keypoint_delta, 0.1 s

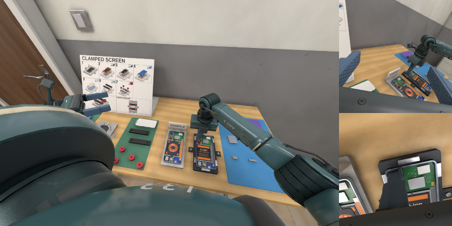R 149 483 352, 0 100 1, 99 0 -17, 0. L -234 263 346, 89 7 45, 46 -17 -87, 110. Base. Camera 513, 0 68 73, 100 0 0

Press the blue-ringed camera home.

R501518498496500499504500497 L500501501501499500500500500 B500500500
